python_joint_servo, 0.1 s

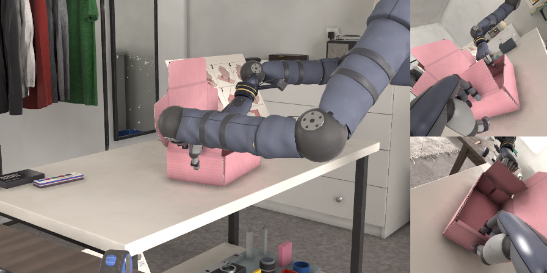R joints 47 31 -57 82 82 -64 -51, 534 -86 50, 1 2 -100, 10 99 2, 0, tips 15 42 123, 17 59 123, 7 46 60, -10 43 56, -22 42 51. L joints 23 39 -24 80 108 -65 -78, 532 191 78, 14 -49 -86, -24 83 -51, 21, tips 16 -21 124, 16 -71 125, 7 -44 73, -10 -40 64, -21 -39 58. Torso joints 720. Base. Camera -44 1423 413, 40 -89 -21, -91 -41 0
right.servo_j([0.819, 0.547, -1.001, 1.428, 1.439, -1.117, -0.897])
right.gripper.move(0.000)
right.move_thumb(0.015, 0.042, 0.123)
right.move_index(0.017, 0.059, 0.123)
right.move_middle(0.007, 0.046, 0.060)
right.move_ring(-0.010, 0.043, 0.056)
right.move_little(-0.022, 0.042, 0.051)
left.servo_j([0.406, 0.673, -0.413, 1.397, 1.878, -1.133, -1.365])
left.gripper.move(0.021)
left.move_thumb(0.016, -0.021, 0.124)
left.move_index(0.016, -0.071, 0.125)
left.move_middle(0.007, -0.044, 0.073)
left.move_ring(-0.010, -0.040, 0.064)
left.move_little(-0.021, -0.039, 0.058)
torso.move(0.720)
base.move(0.000, 0.000, 0.000)

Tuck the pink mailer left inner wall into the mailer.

right.servo_j([0.803, 0.534, -1.011, 1.381, 1.445, -1.115, -0.930])
right.gripper.move(0.001)
right.move_thumb(0.020, 0.072, 0.106)
right.move_index(0.021, 0.033, 0.110)
right.move_middle(0.007, 0.045, 0.063)
right.move_little(-0.021, 0.042, 0.051)
left.servo_j([0.488, 0.592, -0.448, 1.272, 1.907, -1.240, -1.455])
left.gripper.move(0.038)
left.move_thumb(0.015, -0.012, 0.125)
left.move_index(0.014, -0.088, 0.125)
left.move_middle(0.007, -0.044, 0.075)
left.move_ring(-0.010, -0.040, 0.066)
left.move_little(-0.021, -0.039, 0.059)
torso.move(0.718)
base.move(0.000, 0.000, 0.001)
